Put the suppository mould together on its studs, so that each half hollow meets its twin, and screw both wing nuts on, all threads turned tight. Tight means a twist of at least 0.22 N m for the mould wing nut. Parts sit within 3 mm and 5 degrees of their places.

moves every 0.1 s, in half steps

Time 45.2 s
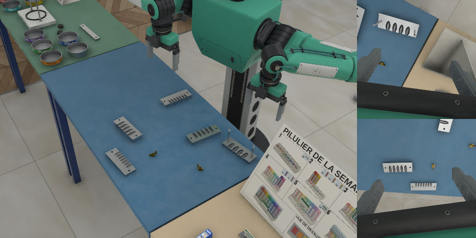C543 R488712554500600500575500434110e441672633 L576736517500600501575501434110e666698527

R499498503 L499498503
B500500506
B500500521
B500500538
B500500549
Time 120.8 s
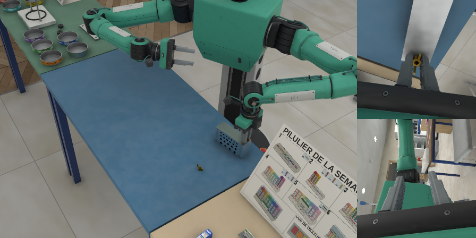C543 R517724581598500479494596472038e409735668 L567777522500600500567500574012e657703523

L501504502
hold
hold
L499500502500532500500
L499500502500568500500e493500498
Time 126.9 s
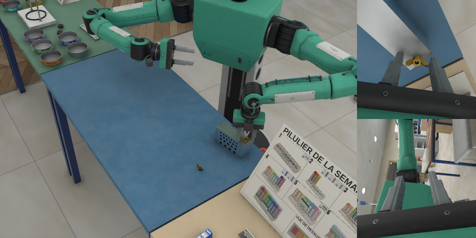C543 R517724581598500478494596472038e409735668 L567777522501600500600499496041e657704523

L501498502500384500500e498498499
L501498502498382501500
L501498502498382501500e500492500
L501498502501386502500
L501498502500400500500
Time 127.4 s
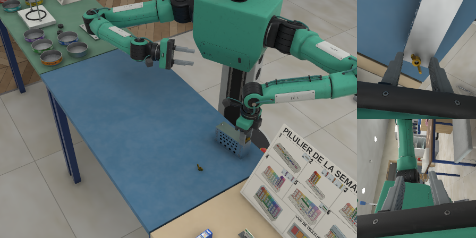C543 R517724581598500478494596472038e409735668 L567777522500600501550500587041e657703523

L501498502500420500460
L501498502498454501500
hold
L502500501500498500500
L501500502500506500500
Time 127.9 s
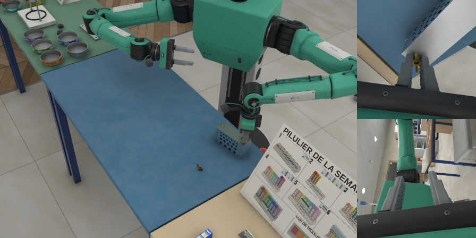C543 R517724581598500478494596472038e409735668 L567777522500600500524500597012e657703523

L501500502500532500500e498496499
L502500501500564500500
L502500501500592500500
L502500501500610500500e496500499
L501500502499616498500
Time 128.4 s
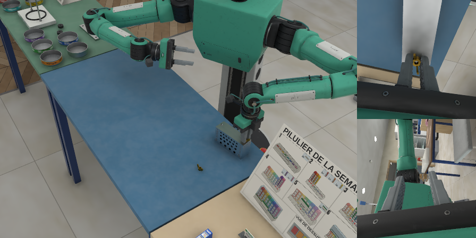C543 R517724581598500478494596472038e409735668 L567777522500600500584500554012e658703523

L501500502499616498500
L501500502500618500500e498504499
L501500502502618499500
L500500500500618500500
L500500500500618500500e498502499
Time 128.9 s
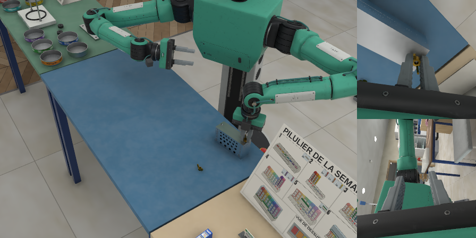C543 R517724581598500479494596472038e409735668 L567777522500600500586500448012e658705523

L500500500500618500500
L498500501500618500500
L499500502500618500500e498502499
L499500502500618500500
L499500502500618500500
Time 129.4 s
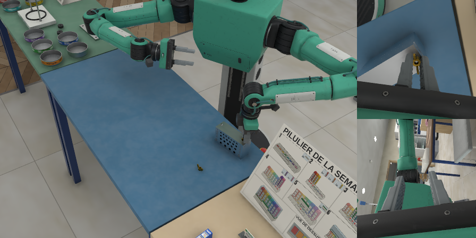C543 R517724581598500479494596472038e409735668 L567777522500600500492500400012e658705523

L499500502500618500500e499502498
L499500502500618500500
L499500504500618500500
L499500504500618500500e498502499
L499500504500618500500
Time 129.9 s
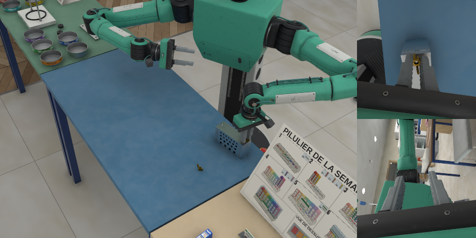C543 R517724581598500478494596472038e409735668 L567777522500600500407500464012e658706523

L499500504500616500500
L499500504502618499500e495502497
L499500504502618499500
L501500504500618500500e496498499
L501500504500618500500
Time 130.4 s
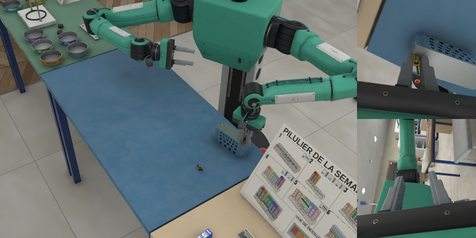C543 R517724581598500478494596472038e409735668 L567777522500600500426500567012e658706523

L501500504500616500500
L501500504502602499500
L501500504502580499500e495502497
L501500504500546500500
L503500503500516500500
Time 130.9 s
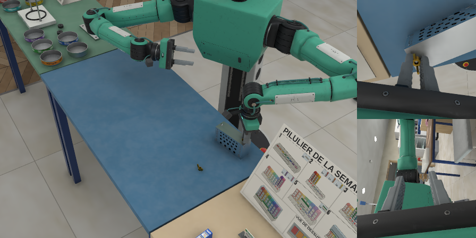C543 R517724581598500478494596472038e409735668 L566777522500600500488500599012e658707522

hold
hold
L503500503500498500529
hold
L501498502
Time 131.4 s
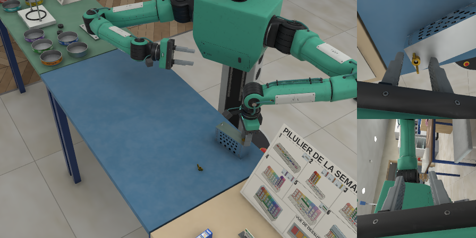C543 R517724581598500478494596472038e409735668 L567778523500600500488500599041e658707523

L501496502500500500500
L500498500500496500500
L500498500500470500500
L501498502500440500500
L501498502500416500500e496494499
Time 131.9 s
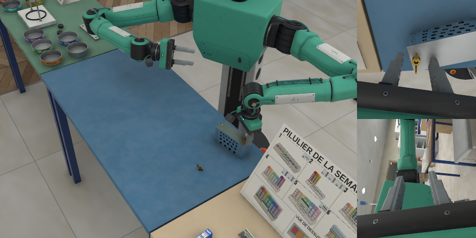C543 R517724581598500478494596472038e409735668 L567777522500600501458500591041e658708523

L501498502500400500500
L501498502498394501500
L501500502498392501500e498498499
L501498502500392500500
L501498502500392500500e498496499
